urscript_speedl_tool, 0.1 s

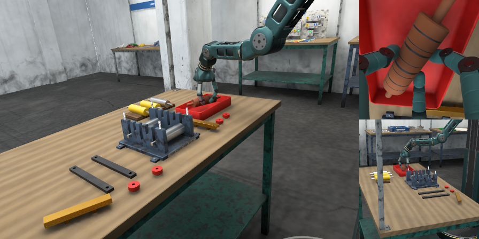R 90 352 1141, 0 100 0, 46 0 -89, 40, tips 0 -38 154, 20 12 153, -20 12 153. Base. Camera 411, -3 36 93, 100 9 0

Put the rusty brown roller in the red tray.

speedl(in_tool([0.000, -0.001, 0.072, 0.00, 0.00, 0.00]), a=5)
rq_move(211)
set_thumb([0.000, 0.000, 0.000])
set_index([0.000, 0.000, 0.000])
set_middle([0.000, 0.000, 0.000])
set_base([0.000, 0.000, 0.00])
